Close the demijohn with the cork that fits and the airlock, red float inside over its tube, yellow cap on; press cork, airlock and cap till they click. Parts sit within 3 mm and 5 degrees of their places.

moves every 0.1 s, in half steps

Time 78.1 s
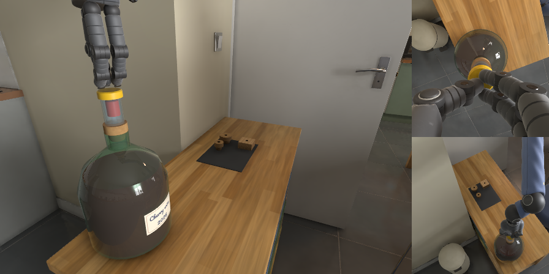C525 R458517359500600499562499422000t500493675i515507678m485508678e565421400

Rt500501500i500499500
R502498498
Rm500499500
R502500498t500501500i500499499
hold
R504504497
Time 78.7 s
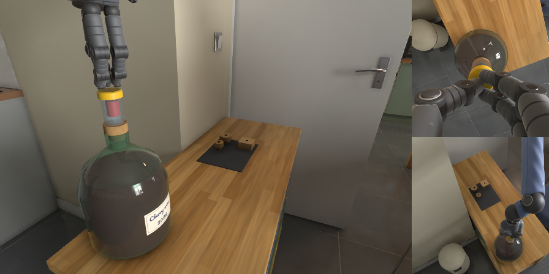C525 R458517359500600499562500422000t500494676i515507677m485508678e565421400

R504508497
R502512498
R502512498
R501518496t500512494i500490496m500490496
R501524496t500523487i500481491m500481491
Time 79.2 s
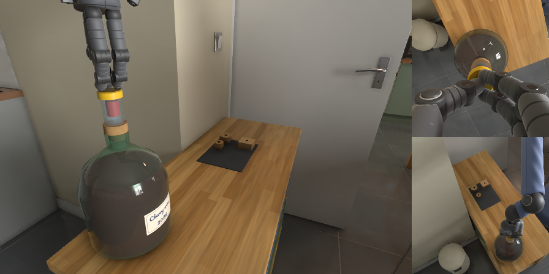C525 R458519359499600499562500422000t500496674i515506677m485506677e564422401

R502530498t500529481i500476487m500476487
R500536500t500527482i500477488
R498538500502500500500i500478489m500478489
R496542501t500525484
R496544501
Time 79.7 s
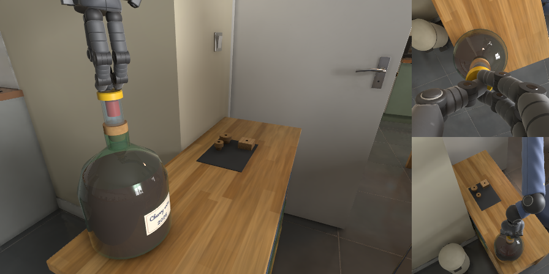C525 R459519359499600499562500422000t500498673i515504675m485505675e563423401

R498542502
R498534502
R498524502
R498516502
R498510502
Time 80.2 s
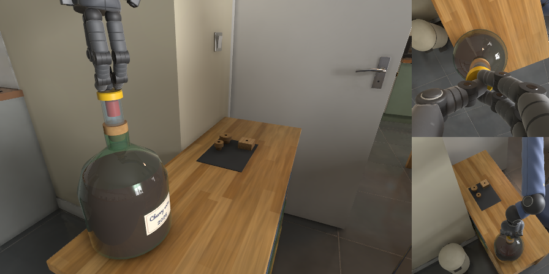C525 R459519359500600499562499422000t500498673i515505675m485505676e563423400

R498508502
hold
hold
hold
R502494500t500519488i500483492m500484492
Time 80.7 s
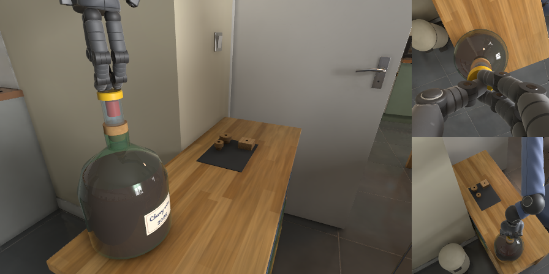C525 R458519359500600499562500422000t500498673i515505676m485505676e564423401

R504478501t500495499i500506500m500506500e506488491
R515460501499502504500t500468504i500531503m500531503
R527448503496506509500t500460504i500538503m500539503
R532456506493510514500t500464503i500534502
R528468509491512518500t500480500i500518499m500517499
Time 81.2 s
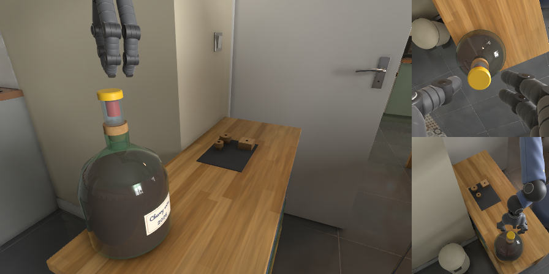C525 R463510361492600497558502419062t500457677i515542679m485541679e570416410

R526480507489512518500
R526482505488512519500
R527482503488514519500i500501500
R529482502488514521500m500501500
R529484504488512521500
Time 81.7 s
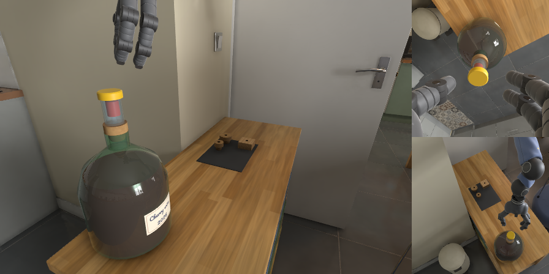C525 R469506362473596489547503412072t500452677i515547678m485546678e579415435

R530486506489512518500
R529488504489512518500
R529488504488514521500
R529486504488514521500e536510566
R530488506489512518500e534510558
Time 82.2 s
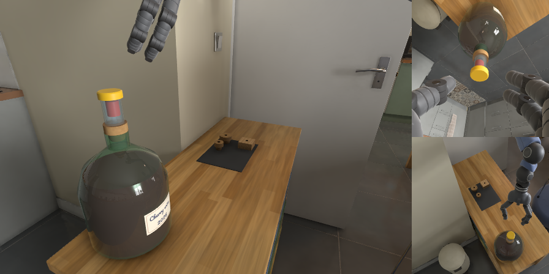C525 R475503364455588485536502407072t500452677i515547678m485546678e589417454

R531490504491510516500e531512551
R532492506491510514500e528514549
R534492505494508511500e527508541
R532494506495504507500e523506532
R521496502e512506520
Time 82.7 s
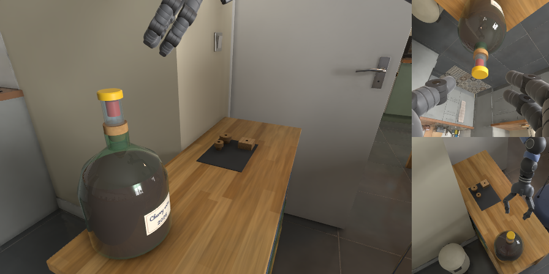C525 R482501366445582483529500404072t500452677i515547678m485546678e597418464

hold
R502498498
hold
hold
hold
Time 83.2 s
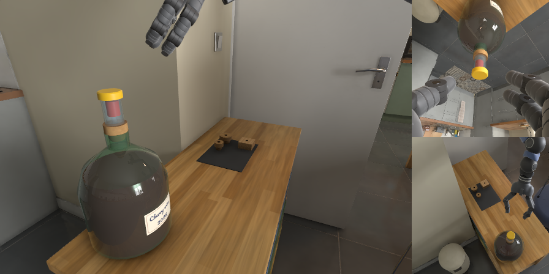C525 R483501367445582483530499404072t500452677i515547678m485546678e597418465

hold
hold
hold
hold
hold
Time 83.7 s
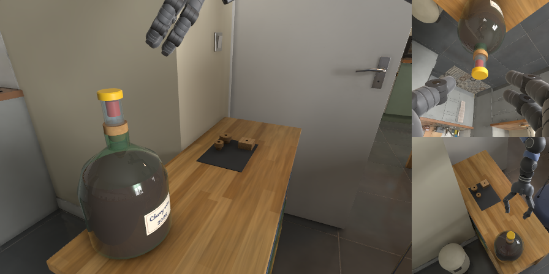C525 R483501367445582483530499404072t500452677i515547678m485546678e597418465

hold
hold
hold
hold
hold
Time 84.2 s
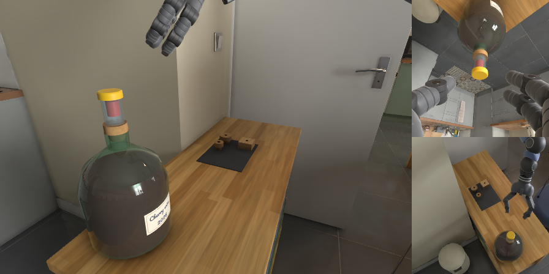C525 R483501367445582483530499404072t500452677i515547678m485546678e597418465

done
